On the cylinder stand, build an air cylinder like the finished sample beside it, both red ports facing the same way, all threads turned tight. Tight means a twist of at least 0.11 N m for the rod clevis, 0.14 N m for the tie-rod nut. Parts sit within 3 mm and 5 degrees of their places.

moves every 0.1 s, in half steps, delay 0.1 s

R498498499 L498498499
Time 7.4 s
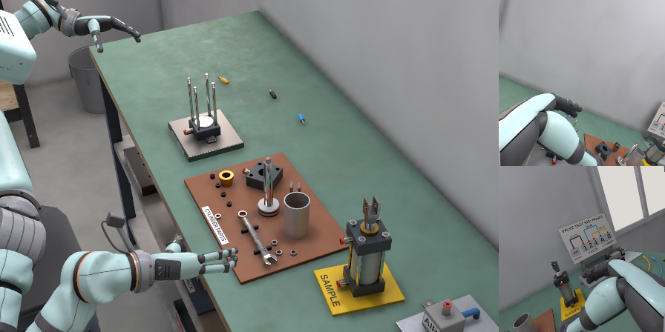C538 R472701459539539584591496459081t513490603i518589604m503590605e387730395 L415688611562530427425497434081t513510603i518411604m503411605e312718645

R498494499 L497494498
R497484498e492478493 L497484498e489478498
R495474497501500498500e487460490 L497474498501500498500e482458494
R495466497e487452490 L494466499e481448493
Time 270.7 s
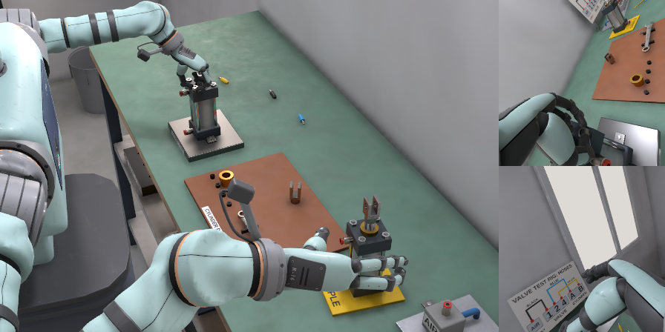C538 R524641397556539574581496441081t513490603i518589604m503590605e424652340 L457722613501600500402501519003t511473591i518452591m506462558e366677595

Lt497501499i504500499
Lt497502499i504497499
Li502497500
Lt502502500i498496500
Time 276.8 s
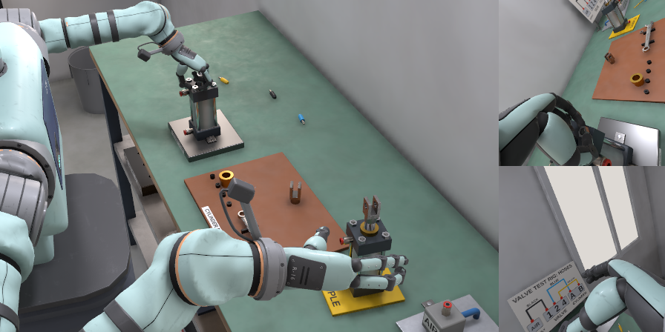C538 R524641397556539574581496441081t513490603i518589604m503590605e424652340 L457722613500600500402501519008t515476591i516448592m506463557e366677595

Li499499500m500500502
Lt502500500m500500502
Lt501498499i500503499
Lt500494498i501507498
Lt500491497i502511497m500500501
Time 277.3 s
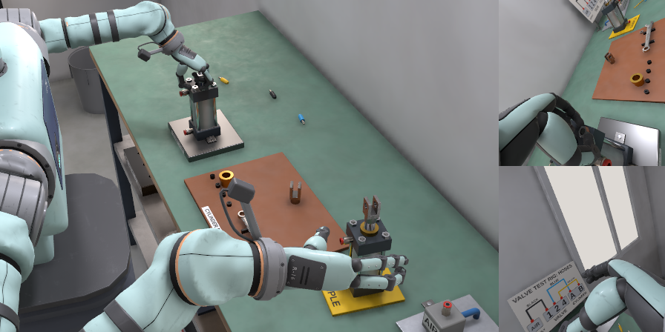C538 R524641397556539574581496441081t513490603i518589604m503590605e424652340 L457722613500600500402501519009t517476590i515447592m506463560e366677595

Lt498492498i502510497
hold
Lt498492498
Lt498492497m500500501
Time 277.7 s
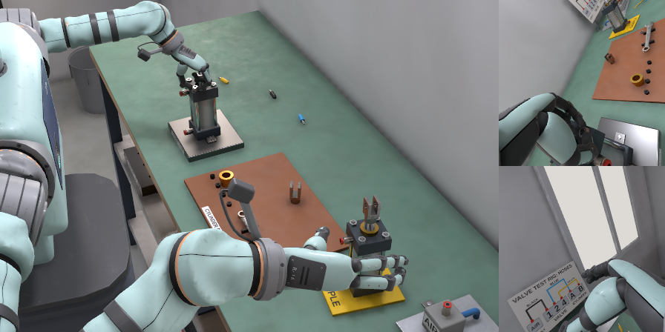C538 R524641397556539574581496441081t513490603i518589604m503590605e424652340 L457722613500600500402501519004t515474591i517452592m506463561e366677595

Lt498492497
Lt498491497i501508496
Lt498491497
Li502508497
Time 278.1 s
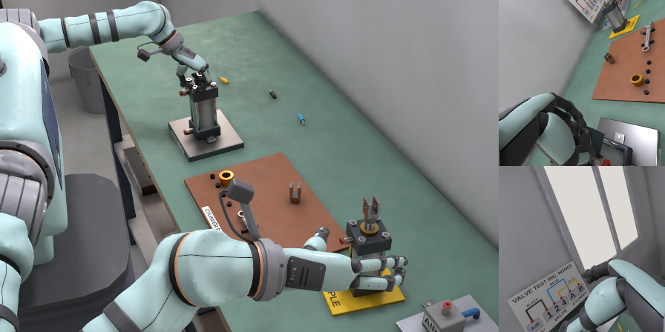C538 R524641397556539574581496441081t513490603i518589604m503590605e424652340 L457722613500600500402501519003t512473591i518452592m506463561e366677595

hold
Lt497499500i503501500
Lt496501500i503498500
Lt496502500i503496500
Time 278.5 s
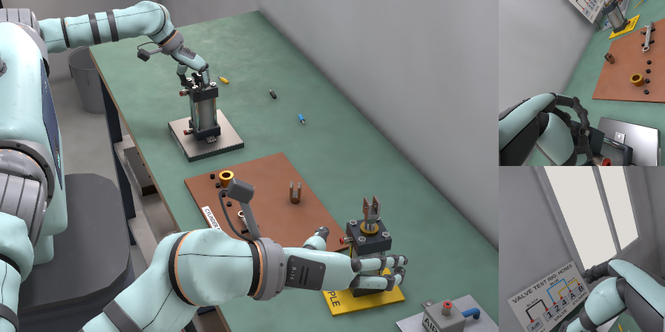C538 R524641397556539574581496441081t513490603i518589604m503590605e424652340 L456722613501600500402501519001t509472591i522454592m506463561e366677595

Lt499502500i501496500
Lt504503499i497495500
Lt508503500i492496500
Lt510503500i492497500
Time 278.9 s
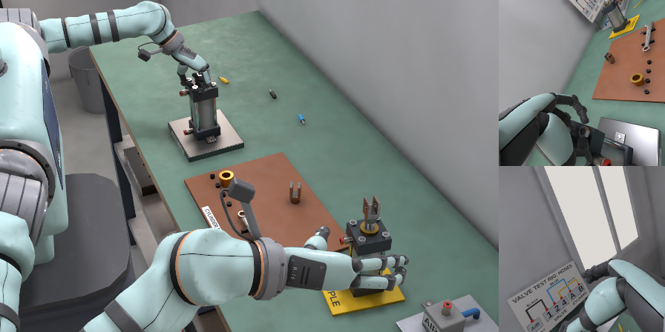C538 R524641397556539574581496441081t513490603i518589604m503590605e424652340 L457723613500600500402500519006t509475590i522449592m506463561e366677595

Lt507500500i494500500
Lt504496499i498505499
Lt501492498i501510498
Lt500491497i502511497
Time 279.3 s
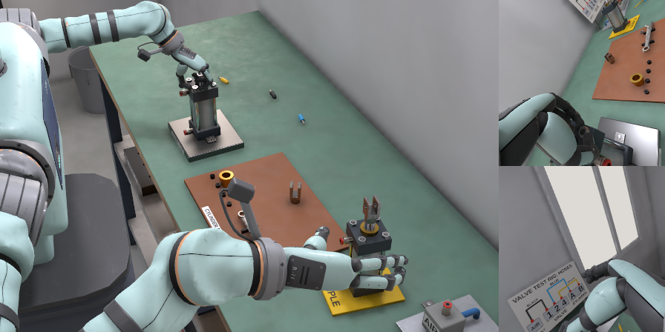C538 R524641397556539574581496441081t513490603i518589604m503590605e424652340 L457722613500600500402501519007t517475590i515448592m506463561e366677595

Lt498492498
hold
Lt497493497
Lt497493497i501506496
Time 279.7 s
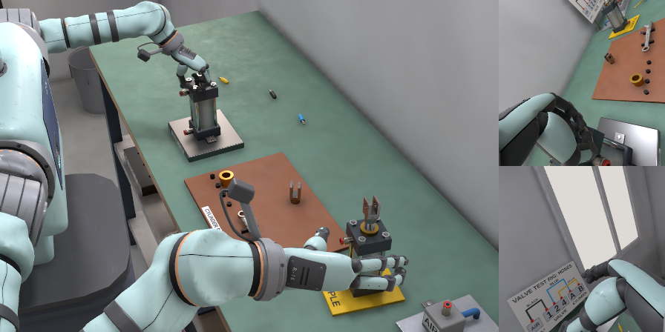C538 R524641397556539574581496441081t513490603i518589604m503590605e424652340 L457722613500600500402501519002t516472591i517453592m506463561e366677595

Lt497493497i501507496
Lt497492497i501507496
Li501507496
Lt498491497
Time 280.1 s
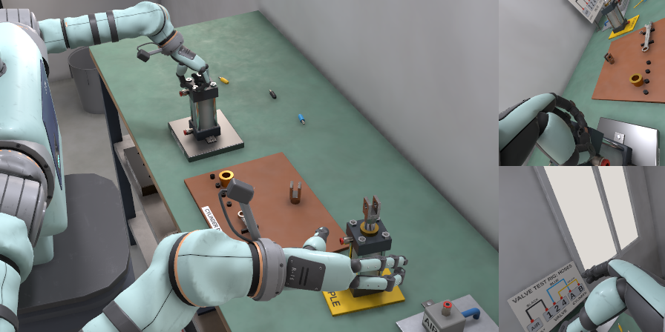C538 R524641397556539574581496441081t513490603i518589604m503590605e424652340 L456722613501600500402501519001t513472591i518454592m506463561e366677595

hold
Lt495501500i503498500
Lt495503500i505495501
Li504495500
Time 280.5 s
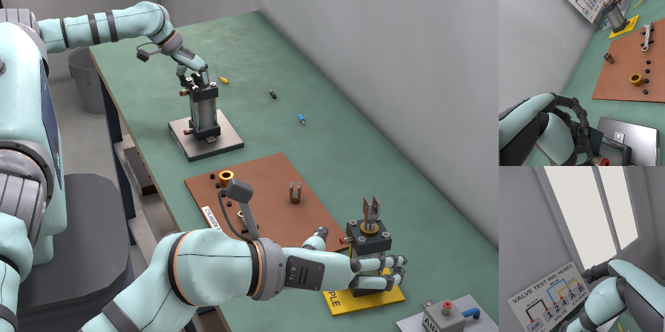C538 R524641397556539574581496441081t513490603i518589604m503590605e424652340 L456723613501600500402501519000t510471591i521454592m506463561e366677595

Lt501503499i499495500
Lt507503500i494496500
Lt510503500i490497500
Lt509501500i493499500
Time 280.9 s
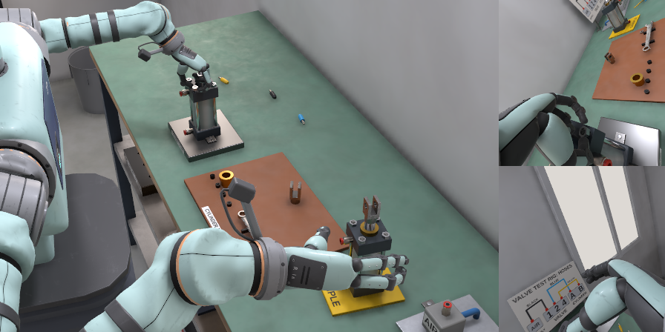C538 R524641397556539574581496441081t513490603i518589604m503590605e424652340 L457723613500600500402500519007t509475590i522448592m506463561e366677595

Lt505498499i497503499
Lt501494498i500508498
Lt500491497i501511497
Lt498492498i501509497
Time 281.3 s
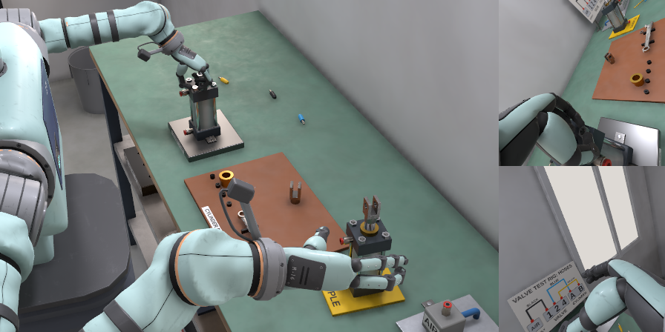C538 R524641397556539574581496441081t513490603i518589604m503590605e424652340 L457722613500600500402501519004t517474590i515451591m506463561e366677595

hold
hold
Lt498492497i502507496
Lt498492497i503508496
Lt498491497
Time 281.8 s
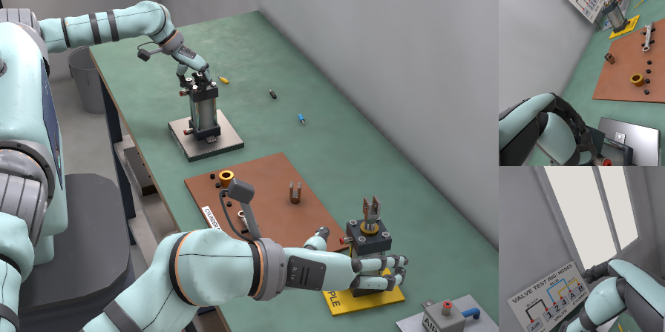C538 R524641397556539574581496441081t513490603i518589604m503590605e424652340 L457722613501600500402501519003t515473591i516452592m506463561e366677595

Lt498491497
Lt498491497
Lt499491497i499508497
Lt497499500i503501500
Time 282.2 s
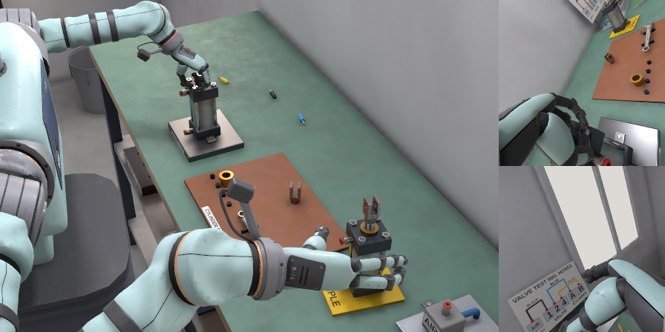C538 R524641397556539574581496441081t513490603i518589604m503590605e424652340 L456722613501600500402501519002t510472591i520453592m506463561e366677595

Lt496502500i504498500
Li504496500
Lt500503499i501495500
Lt505503499i496495500
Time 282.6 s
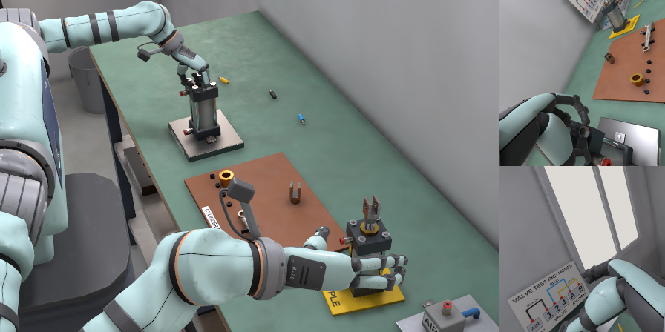C538 R524641397556539574581496441081t513490603i518589604m503590605e424652340 L457722613501600500402501519003t506473591i524452592m506463561e366677595

Lt509503500i491496500
Lt510502500i492498500
Lt507499500i495501500
Lt503495499i499506499
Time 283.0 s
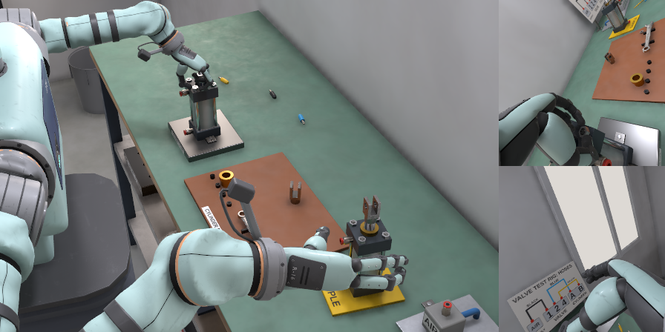C538 R524641397556539574581496441081t513490603i518589604m503590605e424652340 L457722613500600500402501519009t516477590i516447592m506463561e366677595

Lt500491498i500510497
Lt498491498i501510497
hold
Lt498493497
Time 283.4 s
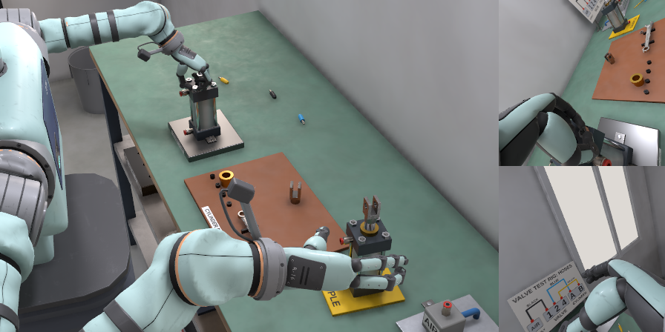C538 R524641397556539574581496441081t513490603i518589604m503590605e424652340 L457722613500600500402501519004t516473591i515451592m506463561e366677595

Lt498492497i502508496
Lt497492496
Li503508496
Lt497491497i502508496
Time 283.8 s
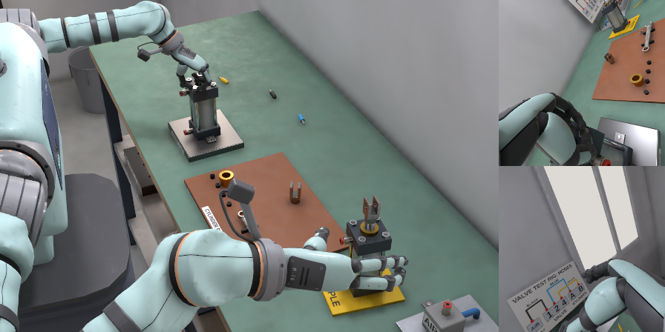C538 R524641397556539574581496441081t513490603i518589604m503590605e424652340 L457722613500600500402500519003t514473591i516452592m506463561e366677595

Lt498491497i501508496
Lt499491497
Lt497499500i502501500
Lt497501500i504499500
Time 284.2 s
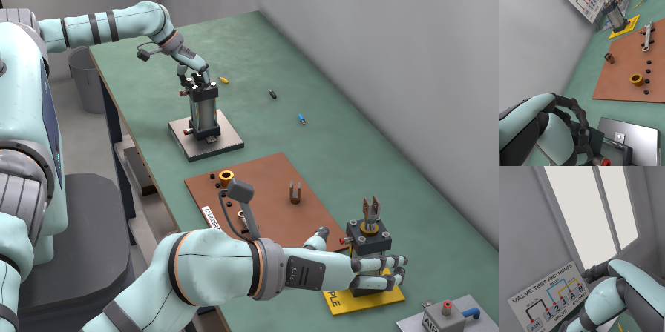C538 R524641397556539574581496441081t513490603i518589604m503590605e424652340 L456722613501600500402501519001t509472591i520453592m506463561e366677595

Lt496502500i504497500
Lt498502499i502496499
Lt503503500i498495500
Lt508503500i493496500
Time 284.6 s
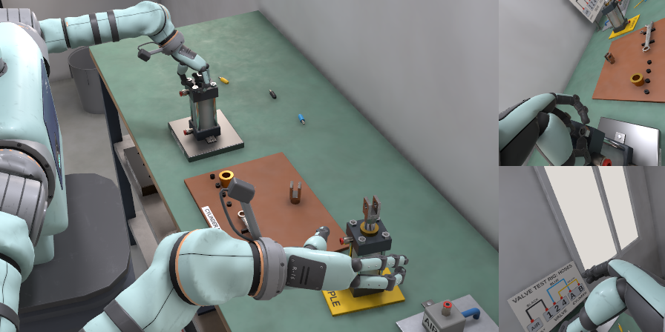C538 R524641397556539574581496441081t513490603i518589604m503590605e424652340 L457723613500600500402501519005t506474591i524450592m506463561e366677595

Lt510503500i491497500
Lt508501500i494500500
Lt504497499i497504499
Lt501493498i500509498
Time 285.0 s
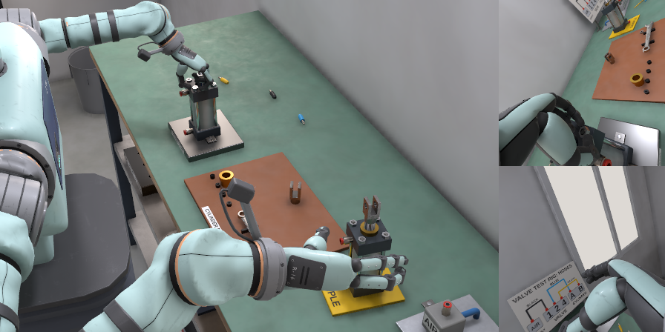C538 R524641397556539574581496441081t513490603i518589604m503590605e424652340 L457722613500600500402501519009t516476591i515447592m506463561e366677595

Lt500490497i501511497
Lt498492497
Lt498492497
Li502508496
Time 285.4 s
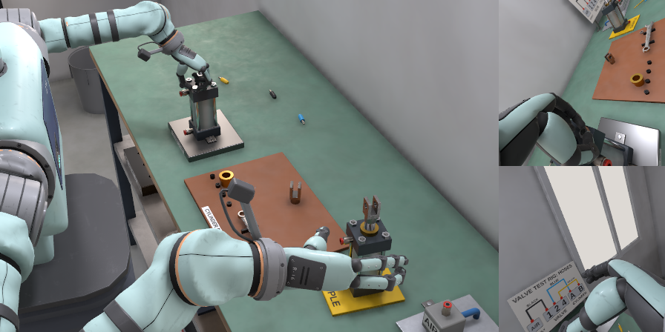C538 R524641397556539574581496441081t513490603i518589604m503590605e424652340 L457722613501600500402501519005t516474591i515451592m506463561e366677595

Lt497491497
Lt497491496
Lt497490496i502508496
Li502508496
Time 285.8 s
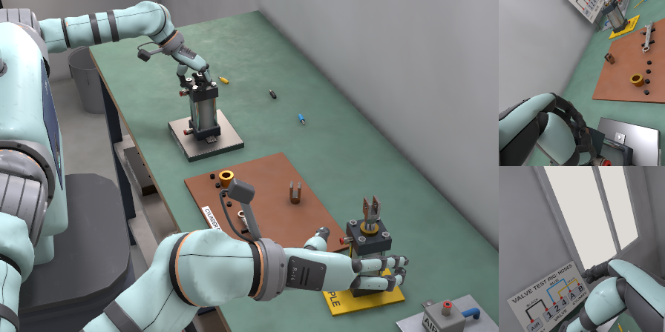C538 R524641397556539574581496441081t513490603i518589604m503590605e424652340 L457722613501600500402501519004t514474591i516452592m506463561e366677595

Lt499490496
Li500508496
Lt497500500i503500500
Lt496502500i504497500
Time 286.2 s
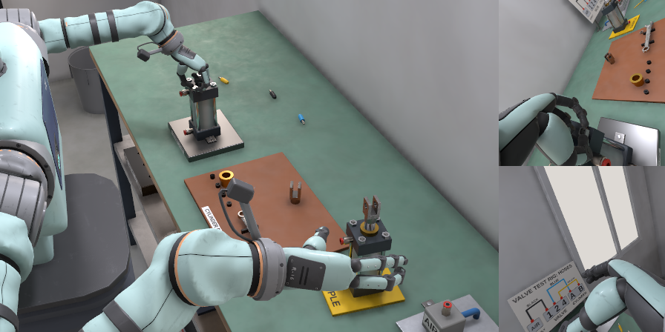C538 R524641397556539574581496441081t513490603i518589604m503590605e424652340 L456722613501600500402501519001t509472591i521453592m506463561e366677595

Lt497503500
Lt501503499i500495500
Lt506503499i495495500
Lt510503500i491496500
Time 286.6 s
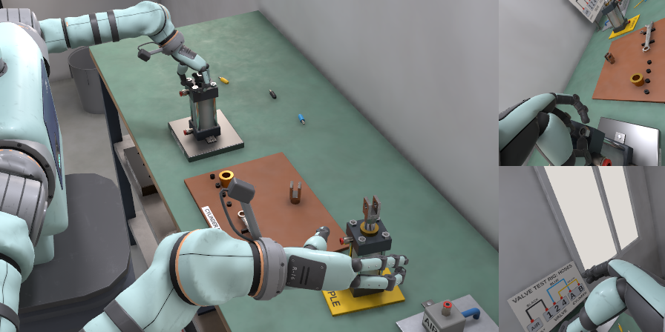C538 R524641397556539574581496441081t513490603i518589604m503590605e424652340 L457723613500600500402501519006t507475590i524450592m506463561e366677595

Lt509502500i492498500
Lt505499500i495502500
Lt502495499i499507499
Lt500491498i501511497
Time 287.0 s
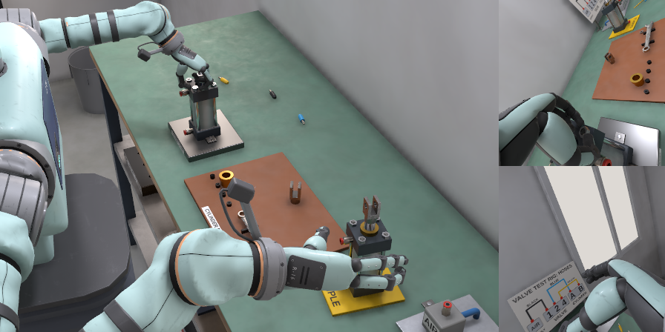C538 R524641397556539574581496441081t513490603i518589604m503590605e424652340 L457722613500600500402501519008t517476590i515448592m506463561e366677595

Lt498491498
Li502508497
hold
Lt498492497i502508496
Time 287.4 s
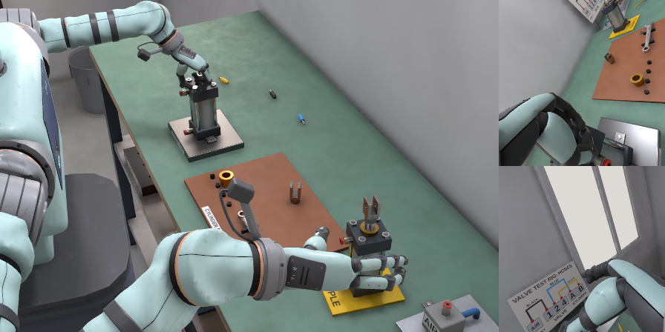C538 R524641397556539574581496441081t513490603i518589604m503590605e424652340 L457722613501600500402501519004t515474591i516451592m506463561e366677595

Lt498491496
Lt498491496i501509495
Lt498491496
Lt499490496i501509496
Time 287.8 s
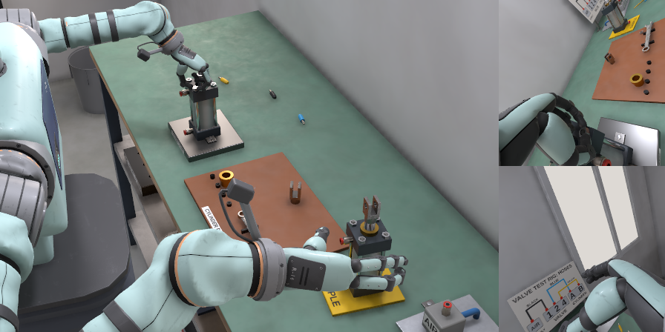C538 R524641397556539574581496441081t513490603i518589604m503590605e424652340 L457722613501600500402501519003t512473591i518452592m506463561e366677595

hold
Lt497499500i503501500
Lt496502500i504498500
Lt496502500i504496500
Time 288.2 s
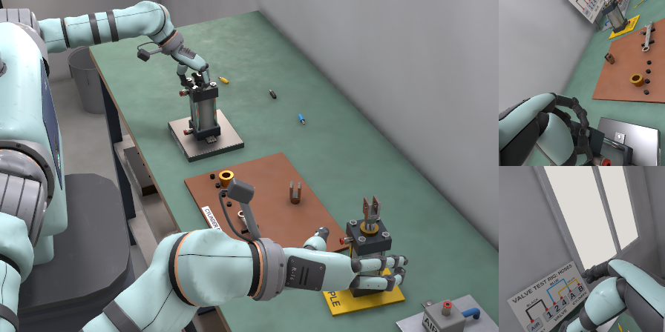C538 R524641397556539574581496441081t513490603i518589604m503590605e424652340 L456722613501600500402501519002t509472591i521453592m506463561e366677595

Lt499502500i502496500
Lt504503500i497496500
Lt509503500i492496500
Lt510502500i491497500
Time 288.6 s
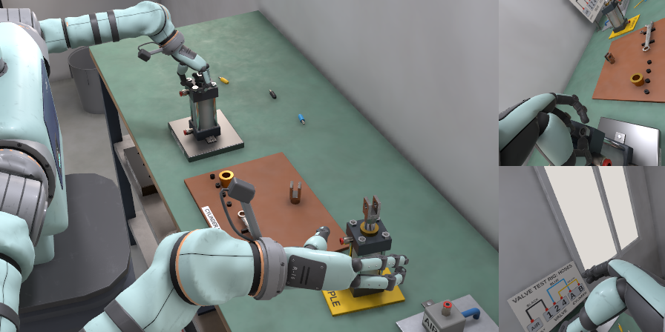C538 R524641397556539574581496441081t513490603i518589604m503590605e424652340 L457723613500600500402500519007t508475591i522449592m506463561e366677595

Lt507500499i494500499
Lt503496499i498505499
Lt501492498i501510498
Lt500491497i501511497
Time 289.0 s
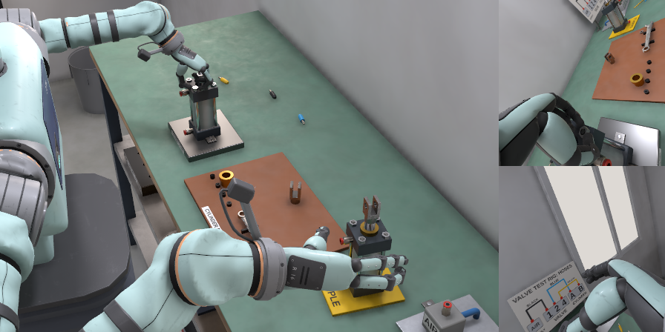C538 R524641397556539574581496441081t513490603i518589604m503590605e424652340 L457722613500600500402501519006t517475590i515449591m506463561e366677595

Lt498492498i501508497
hold
Lt497492497i502508496
hold
Lt497492496
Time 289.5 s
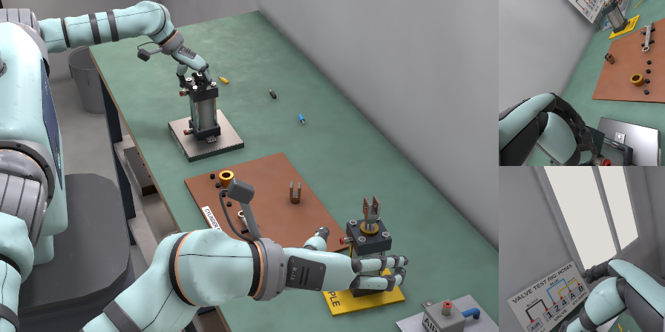C538 R524641397556539574581496441081t513490603i518589604m503590605e424652340 L457722613501600500402501519003t515473591i515451592m506463561e366677595

Lt497491497i502508496
Li502509496
Lt498491497
hold
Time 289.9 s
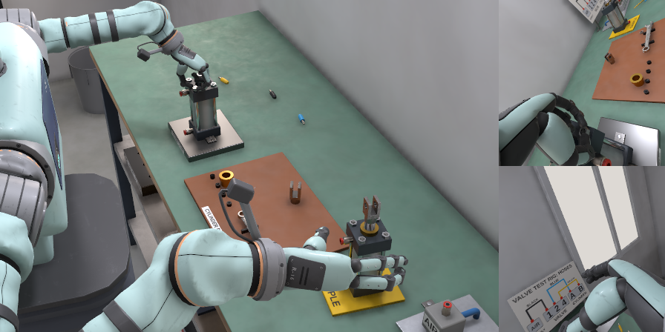C538 R524641397556539574581496441081t513490603i518589604m503590605e424652340 L456722613501600500402501519002t511473591i519452592m506463561e366677595

Lt497500500i503499500
Lt496502500i504496500
hold
Lt501503500i499495500
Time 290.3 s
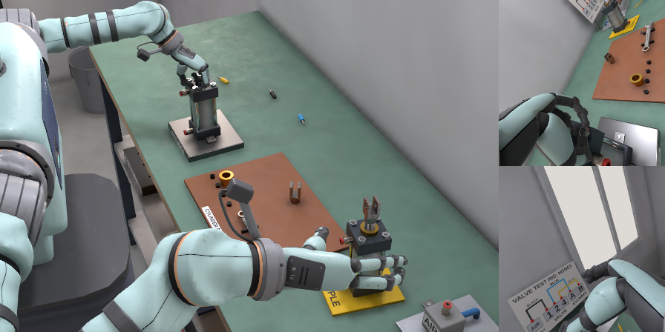C538 R524641397556539574581496441081t513490603i518589604m503590605e424652340 L456722613501600500402501519001t508472591i522454592m506463561e366677595

Lt507503500i494496500
Lt510503500i490497500
Lt509501499
Lt505498499i496503499
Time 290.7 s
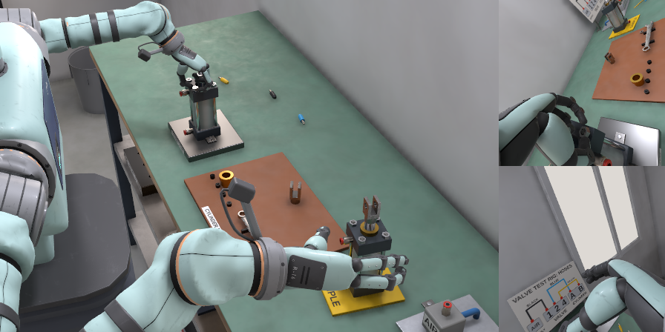C538 R524641397556539574581496441081t513490603i518589604m503590605e424652340 L457723613500600500402500519008t510476591i520448592m506463561e366677595

Lt502494498i501508498
Lt500491498i502511497
Lt498492498
Li501507497
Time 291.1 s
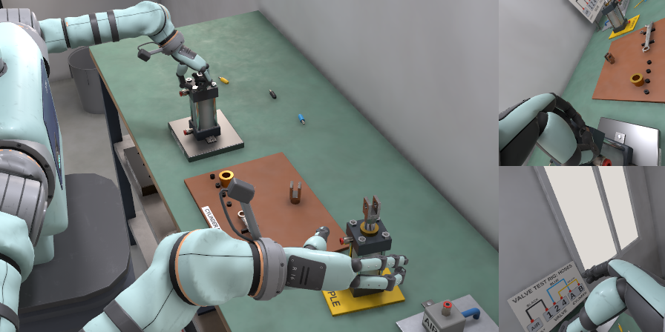C538 R524641397556539574581496441081t513490603i518589604m503590605e424652340 L457722613500600500402501519004t517474590i516451592m506463561e366677595

Lt498492497i501507496
Lt498492497
Lt498492497i502508496
hold
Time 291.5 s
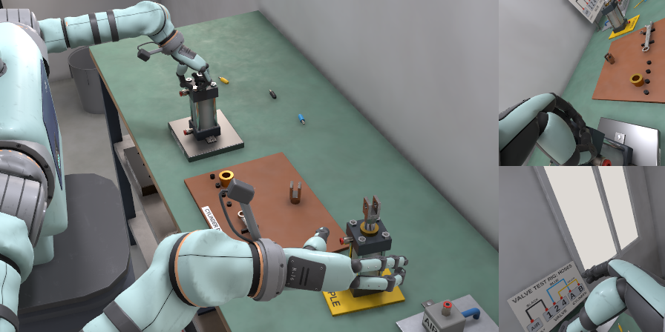C538 R524641397556539574581496441081t513490603i518589604m503590605e424652340 L457722613500600500402500519003t515473591i516452592m506463561e366677595

Lt498491497i502508496
Li501508496
Lt499491497
Lt496499500i502500500
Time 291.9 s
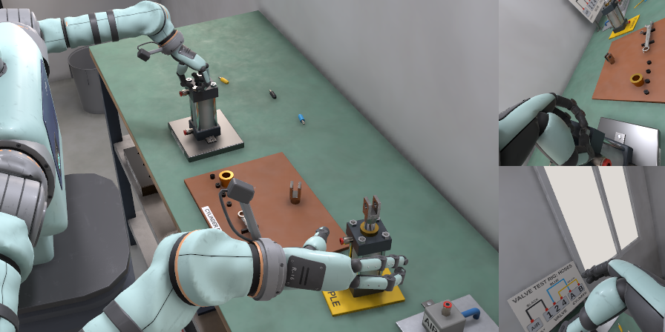C538 R524641397556539574581496441081t513490603i518589604m503590605e424652340 L457722613501600500402501519002t512472591i519453592m506463561e366677595

Lt496502500i503497500
Lt496503500i503496500
Lt500503500i501495500
Lt505503500i496495500
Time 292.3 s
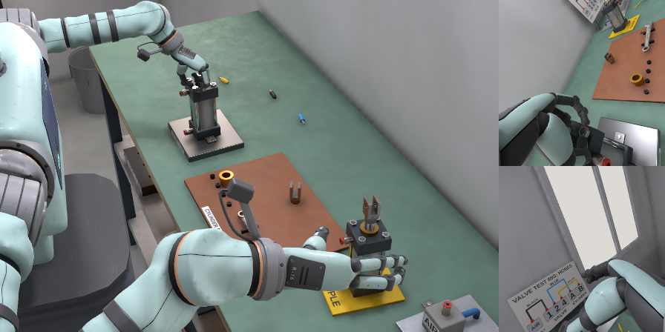C538 R524641397556539574581496441081t513490603i518589604m503590605e424652340 L457722613500600500402501519003t506473591i524452592m506463561e366677595

Lt509503500i491496500
Lt510502500
Lt507499499i495502499
Lt503495498i499506498
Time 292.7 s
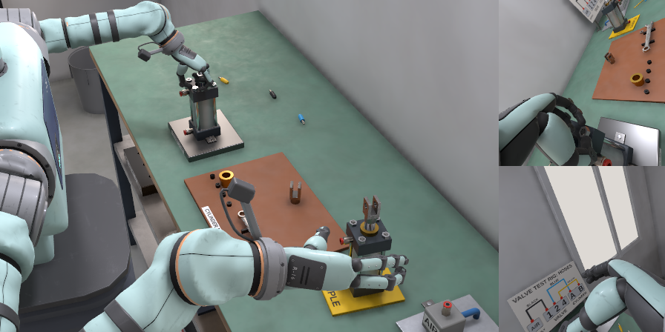C538 R524641397556539574581496441081t513490603i518589604m503590605e424652340 L457722613500600500402501519009t514477591i517447592m506463561e366677595

Lt500491497i501510497
Lt498491498i502510498
Li501508498
Lt498492497
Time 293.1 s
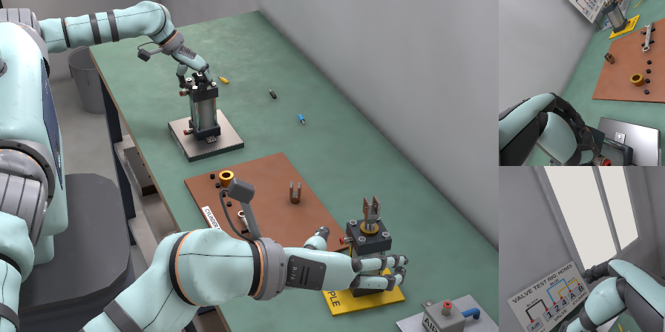C538 R524641397556539574581496441081t513490603i518589604m503590605e424652340 L457722613501600500402501519004t517474590i516451591m506463561e366677595

Lt498492497i501507496
Lt498492496i502508496
Lt498491496
Lt498491496i502508496
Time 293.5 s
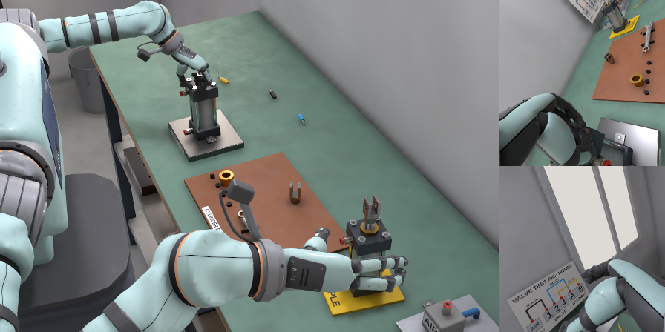C538 R524641397556539574581496441081t513490603i518589604m503590605e424652340 L457722613501600500402501519004t514473591i517452592m506463561e366677595

Li501508496
Lt499491497
Lt497499500i502501500
Lt496501500i503499500
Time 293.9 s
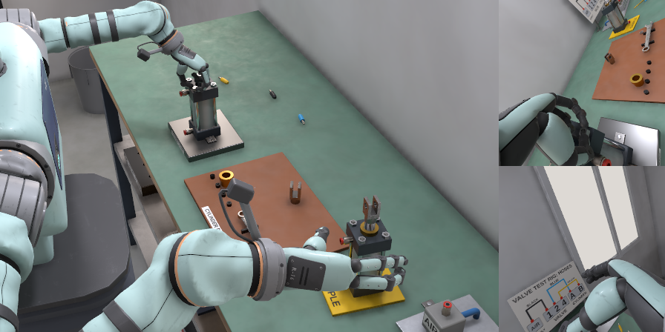C538 R524641397556539574581496441081t513490603i518589604m503590605e424652340 L456722613501600500402501519002t511472591i520453592m506463561e366677595

Lt495502500i504496500
Lt498502500
Lt503503500i498495500
Lt508503500i493496500
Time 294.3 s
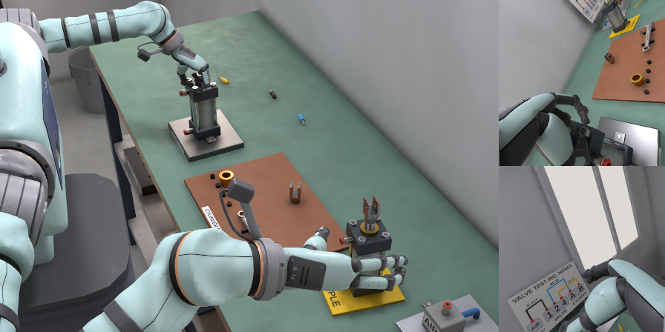C538 R524641397556539574581496441081t513490603i518589604m503590605e424652340 L457722613500600500402501519004t506473591i524451592m506463561e366677595

Lt510502500i491497500
Li494500500
Lt504497499i497504499
Lt501493498i500509498
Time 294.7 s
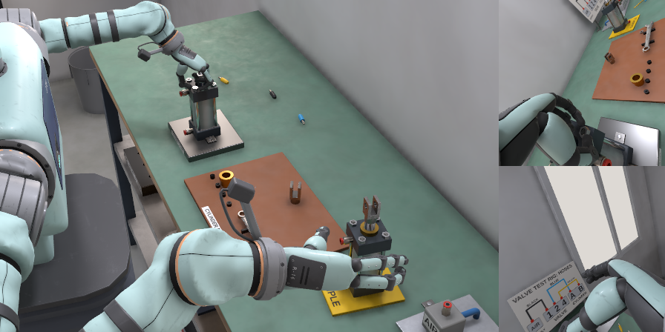C538 R524641397556539574581496441081t513490603i518589604m503590605e424652340 L457722613500600500402501519009t516476591i516447592m506463561e366677595

Lt500490497i501510497
Lt498492498
Li502508497
Lt498492497i502508496
